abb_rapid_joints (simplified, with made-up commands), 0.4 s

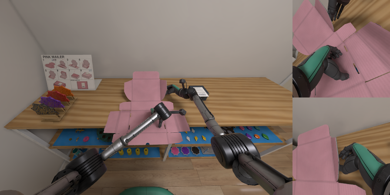R joints 46 13 -13 48 71 -41 7, 707 -131 78, 17 82 -54, 98 -19 1, 24, tips 16 28 124, 21 67 125, 4 68 125, -12 68 122, -27 70 109. L joints 37 -1 -53 84 -3 -84 54, 492 -81 19, -5 1 -100, -100 -2 5, 72, tips 15 -3 125, 21 -90 125, 4 -89 125, -12 -91 122, -27 -90 109. Torso joints 285. Base. Head 0 37. Camera 122 1 547, 74 0 -67, 0 -100 0
T_ROB_R: MoveAbsJ [46.1,12.6,-13.4,48.4,70.7,-41.3,7.2], v10, fine, tool0;
T_ROB_R: g_MoveTo 24.4;
T_ROB_R: Set_thumb [15.8,28.1,124.2];
T_ROB_R: Set_index [20.9,67.4,125.1];
T_ROB_R: Set_middle [4.1,67.6,125.2];
T_ROB_R: Set_ring [-12.4,68.2,121.7];
T_ROB_R: Set_little [-27.4,69.7,109.3];
T_ROB_L: MoveAbsJ [36.5,-1.5,-53.2,83.7,-3.4,-84.4,53.8], v10, fine, tool0;
T_ROB_L: g_MoveTo 72.1;
T_ROB_L: Set_thumb [14.8,-2.8,124.6];
T_ROB_L: Set_index [21.1,-90.5,125.2];
T_ROB_L: Set_middle [3.8,-89.4,124.9];
T_ROB_L: Set_ring [-12.4,-91.3,121.6];
T_ROB_L: Set_little [-26.8,-90.0,108.8];
Set_torso [284.7];
Set_base [0.0,0.0,0.0];
Set_head [0.0,37.2];

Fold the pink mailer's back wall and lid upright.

T_ROB_R: MoveAbsJ [45.8,17.9,-15.8,57.7,75.1,-59.3,6.4], v200, fine, tool0;
T_ROB_R: g_MoveTo 26.7;
T_ROB_R: Set_thumb [18.4,25.7,124.3];
T_ROB_R: Set_index [20.9,67.5,125.1];
T_ROB_R: Set_little [-27.3,70.1,109.3];
T_ROB_L: MoveAbsJ [36.7,-1.9,-52.8,82.0,-2.0,-84.0,53.0], v20, fine, tool0;
T_ROB_L: g_MoveTo 75.8;
T_ROB_L: Set_thumb [14.9,-2.5,124.5];
T_ROB_L: Set_index [23.4,-92.4,125.3];
T_ROB_L: Set_middle [4.8,-94.4,125.9];
T_ROB_L: Set_ring [-12.5,-91.7,121.6];
T_ROB_L: Set_little [-27.5,-92.7,107.5];
Set_head [0.1,37.2];
